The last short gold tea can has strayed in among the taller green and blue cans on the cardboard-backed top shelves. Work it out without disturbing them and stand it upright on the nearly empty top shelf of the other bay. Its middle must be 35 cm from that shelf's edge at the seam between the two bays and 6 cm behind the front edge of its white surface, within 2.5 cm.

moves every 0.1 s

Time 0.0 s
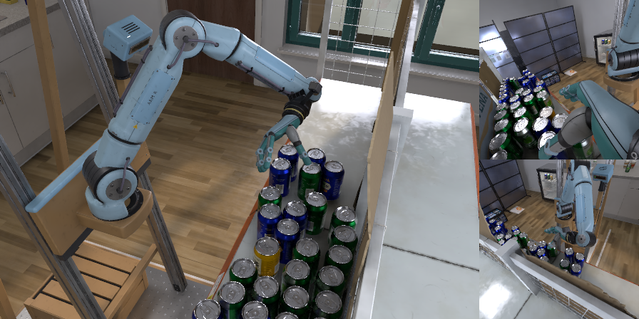C539 R531670458518556419406485469096t515488623i521606624m504606625r487607622l472604602e466601498

R499499500
R497499496501497502500
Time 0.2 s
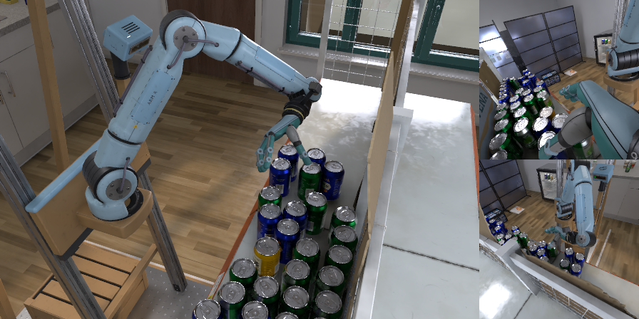C539 R531670458518556419406485469096t515488623i521606624m504606625r487607622l472604602e466601498

R494500489501492505500
R491500483502487509500i500499500m500499500r500499500
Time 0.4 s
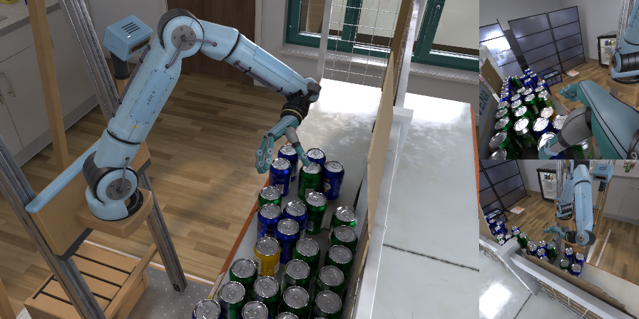C539 R530671456520557420408482464096t515488623i521606624m504606625r487607622l472604602e465600497

R489501480503483511500r500499500
R489501480504481513500t500503501i500499500r500498500l500499501
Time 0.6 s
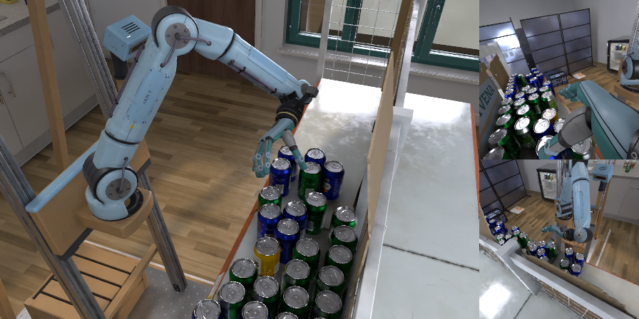C539 R528671453524560424414477455096t515488623i521604624m504606625r487606622l472604602e462597495

R490502481504480513500t501500500i500499501r500499500l500499500
R491502482504480514500t500501500i500498501r500498500l500498501
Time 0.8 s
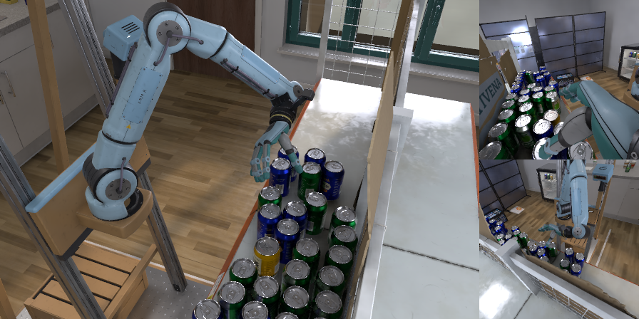C539 R527672450528564428421472445096t515489623i521604625m504606625r488605622l472603603e458595492

R491502483504480514500r500500499l500501499
R491502483504480514500t499502501m500497500r500498500l500499501
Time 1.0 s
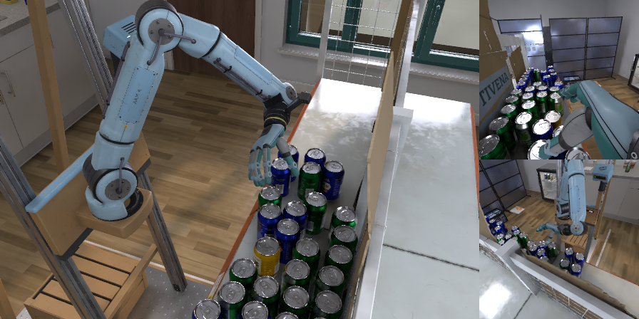C539 R526672448530568433431468436096t515489623i521603625m504605625r488604621l472603603e454592489

R492502484504480513500t500503501m500499500r500499500l500501499
R492502484503480513500t500503501i500498500m500497500r500498500l500499501
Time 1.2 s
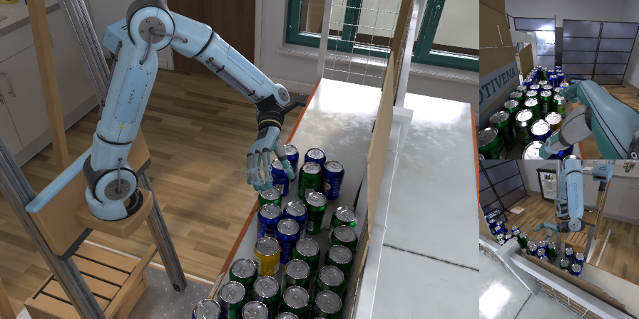C539 R525673445532572439441464427096t515491624i521602625m504604625r488603621l472603603e450590486

R493502485503480513500t500505501i500499500m500499500r500497500l500497502
R493502485504480514500t500512502i500496501m500498500l500498501
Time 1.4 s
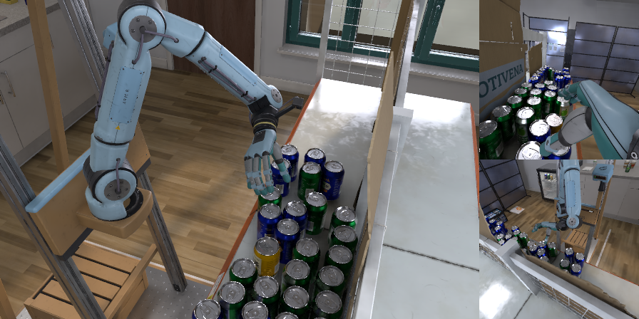C539 R524674443533576444453462421093t515494625i521601625m504603625r488601621l472601604e446588483

R493502486504479514500t500501500i500499500m500497500
R493503486504479514500t500499500m500499500r500499500l500499501
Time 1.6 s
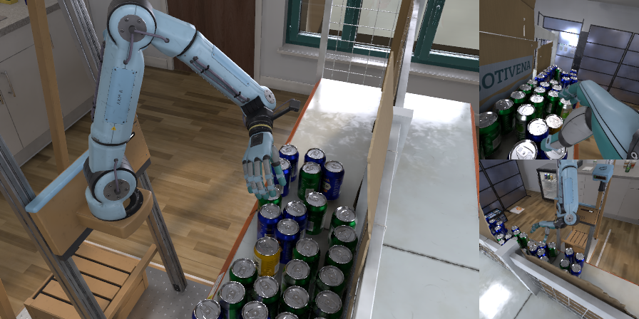C539 R523674441533579448462461416086t515499626i521599626m504602625r488600621l472600605e441586480

R494503486504479513500t500504500i500496500m500497500r500498500l500498501
R494503486504480513500t500500499i500499499m500497500l500501500
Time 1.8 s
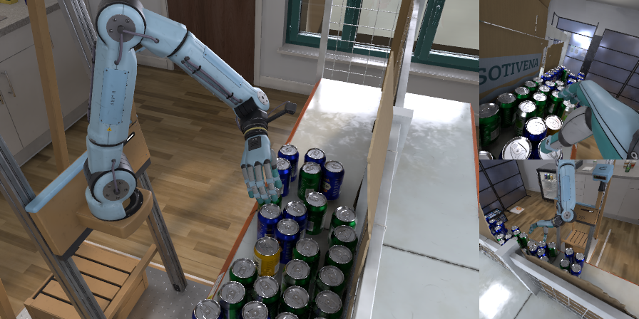C539 R522675439533583454476461411088t515497625i521598626m504601625r488600621l472599605e437584476

R494503486504480513500t500503500i500499500m500498500r500497500l500499501
R494504485503480514500t500509501i500495501m500496500r500498500
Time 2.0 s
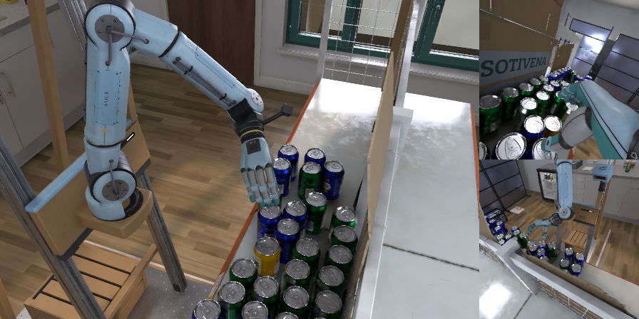C539 R521676436531587461492462408084t515499625i521597625m504599625r488598621l472599605e432583473

R494505485503480514500t500499500i500499500m500499500r500498500l500498501
R494505485503480514500t500502500i500497500m500499500
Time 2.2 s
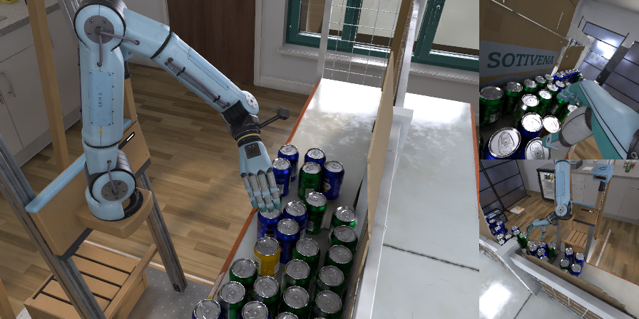C539 R520677434528590466506463407078t515502626i521594626m504597625r488597621l472597606e428582471

R494505485504480513500t500494498i500502499m500499500
R494505485504479513500t500499500i500501500m500498500
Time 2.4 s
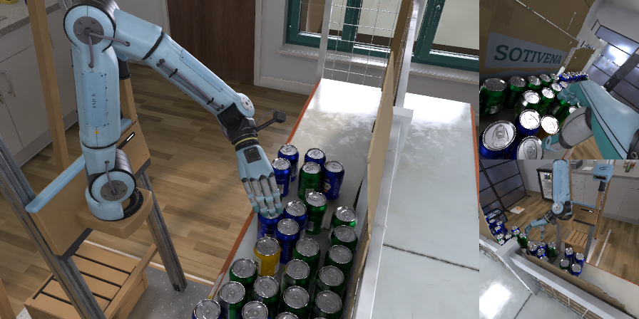C539 R519678432524593472519467408080t515500625i521595626m504597625r488597621l472597606e424582469

R493506484504480513500t500496499m500499500
R493507483504480513500t500498500
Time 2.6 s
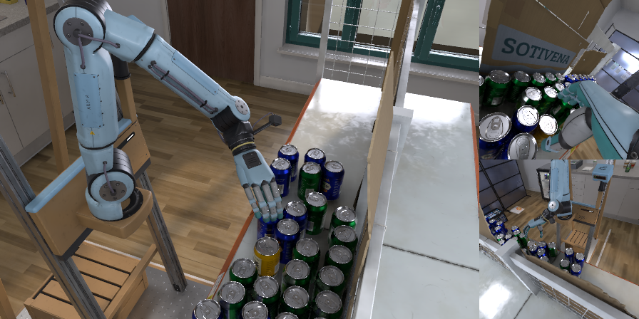C539 R518680429520595477533471410082t515499625i521596626m504596625r488597621l472597606e420582467

R493508484503482512500
R494507484503484510500
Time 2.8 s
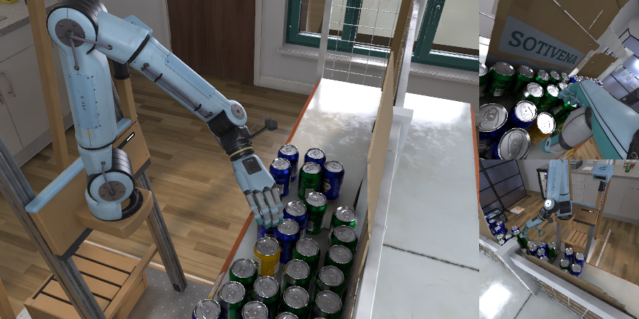C539 R516681427515597480544476413083t515498625i521596626m504596625r488597621l472597606e418581465

R494507486502487508500
R495505489502490506500
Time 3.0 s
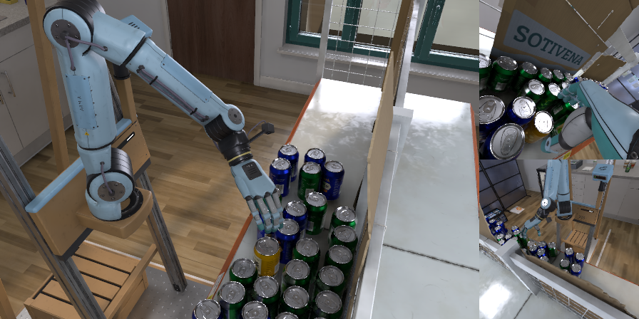C539 R515683424512598483551479417083t515498625i521596626m504596625r488597621l472597606e416581464

hold
hold
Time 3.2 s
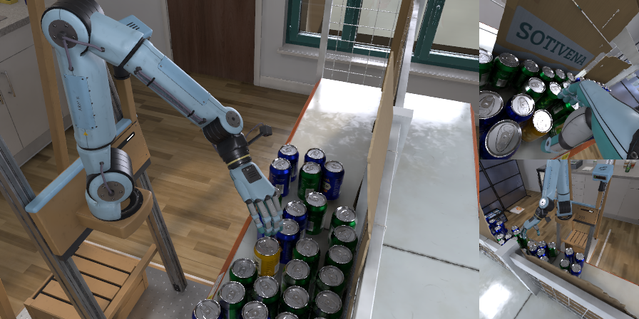C539 R515683423511598484554481418083t515498625i521596626m504596625r488597621l472597606e416581464

hold
hold
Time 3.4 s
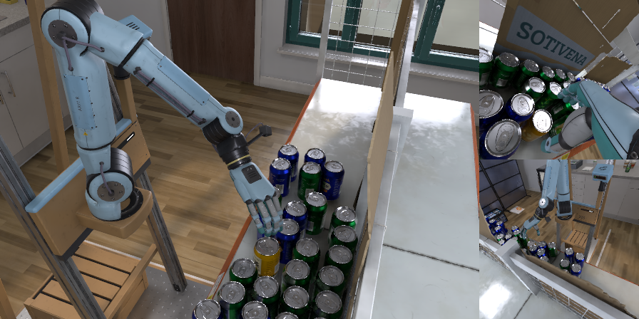C539 R515683423511598484554481418083t515498625i521596626m504596625r488597621l472597606e415581464

hold
hold
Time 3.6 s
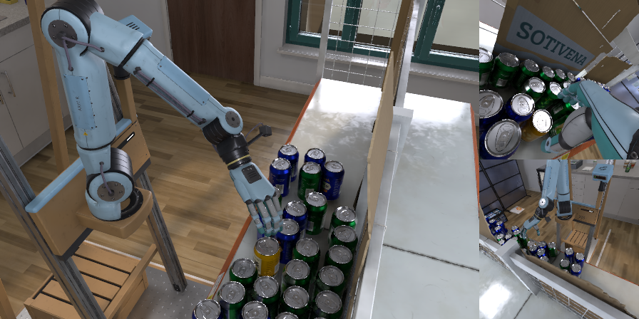C539 R515683423511598484554481418083t515498625i521596626m504596625r488597621l472597606e415581464

hold
hold
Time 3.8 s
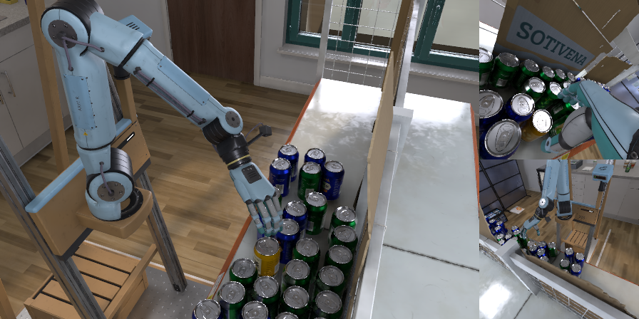C539 R515683423511598484554481418083t515498625i521596626m504596625r488597621l472597606e415581464

hold
R501509494
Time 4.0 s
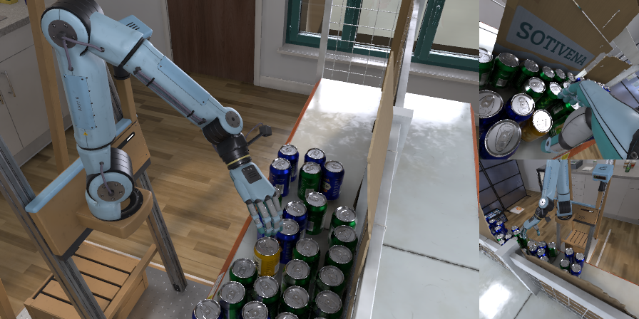C539 R515683423511598484554481418083t515498625i521596626m504596625r488597621l472597606e415581464

R504521488
R505534486
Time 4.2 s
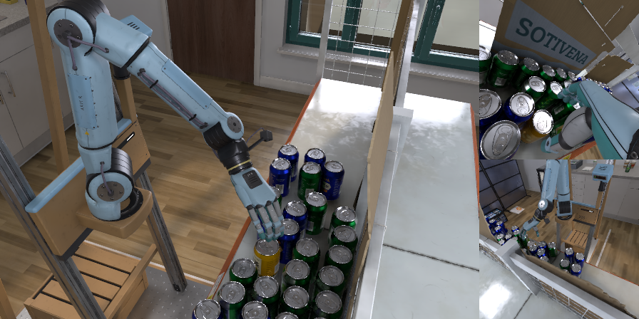C539 R516687421511598484554481418083t515498625i521596626m504596625r488597621l472597606e418582464

R504541487
R502542491
